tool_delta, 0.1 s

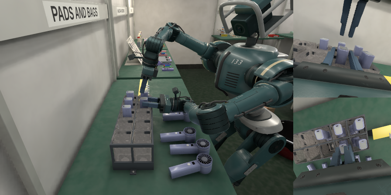R -26 332 743, -26 96 1, 3 0 100, 13. L -17 395 743, -99 -13 1, 1 1 100, 42. Base. Camera 1351, -1 45 89, 100 2 0

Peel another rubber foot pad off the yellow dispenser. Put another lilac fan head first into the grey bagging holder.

R500503500500500500500 L501500495500500500500 B500500500
